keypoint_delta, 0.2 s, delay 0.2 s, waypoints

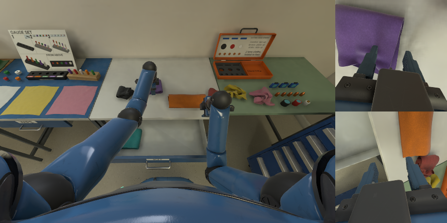R 209 588 407, 0 91 42, -1 -42 91, 59. L -103 661 631, -2 98 21, 10 21 -97, 53. Base. Head 0 56. Camera 1499, 0 83 56, 100 0 0

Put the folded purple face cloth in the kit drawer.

R500500499500499503500498502 L498520503500501502500499502 B500500500 E496499
